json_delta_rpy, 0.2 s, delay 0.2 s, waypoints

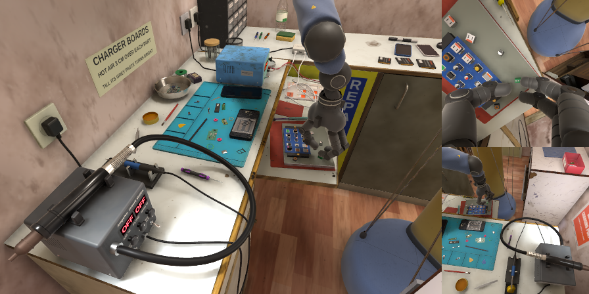R 469 -270 805, -6 2 -100, -35 94 4, 14, tips 0 -19 158, 15 18 161, -15 17 160. Base. Camera 943 229 1382, -21 -72 -66, -95 31 -4

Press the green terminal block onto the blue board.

{"arm": {"position": {"x": -0.5, "y": 4.5, "z": -14.4}, "rotation": {"roll": -0.5, "pitch": 0.3, "yaw": -7.4}, "thumb": {"thumb_x": 0.0, "thumb_y": -0.2, "thumb_z": 0.1}, "index": {"index_x": 0.0, "index_y": 0.1, "index_z": -0.1}, "middle": {"middle_x": 0.0, "middle_y": 0.3, "middle_z": 0.1}}, "base": {"forward": -0.2, "left": -0.2, "turn_left": 0.0}}
